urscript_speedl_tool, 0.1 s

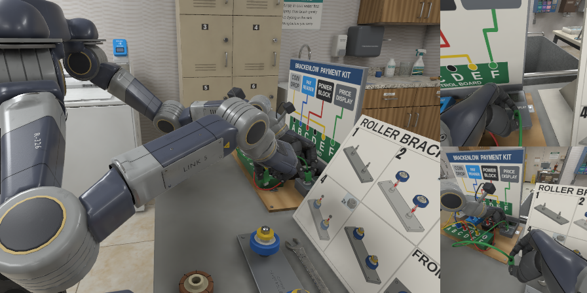R 106 285 599, -16 82 55, 96 0 29, 5, tips 7 32 124, 16 59 125, 6 45 63, -10 43 56, -22 42 51. L 254 356 737, 17 84 -52, -91 -7 -40, 6, tips 10 -29 125, 16 -56 124, 7 -45 63, -10 -43 56, -22 -42 51. Base. Camera 426, 0 35 94, 100 0 0

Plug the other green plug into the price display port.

speedl(in_tool([0.000, 0.000, 0.000, 0.00, 0.00, 0.00]), a=5) # right
rq_move(255) # right
set_thumb([0.000, 0.000, 0.000]) # right
set_index([0.000, 0.000, 0.000]) # right
set_middle([0.000, 0.000, 0.000]) # right
set_ring([0.000, 0.000, 0.000]) # right
set_little([0.000, 0.000, 0.000]) # right
speedl(in_tool([0.003, -0.007, 0.000, -0.16, -0.02, -0.05]), a=5) # left
rq_move(255) # left
set_thumb([0.000, 0.000, 0.000]) # left
set_index([0.000, 0.000, 0.000]) # left
set_middle([0.000, 0.000, 0.000]) # left
set_ring([0.000, 0.000, 0.000]) # left
set_little([0.000, 0.000, 0.000]) # left
set_base([0.000, 0.000, 0.00])
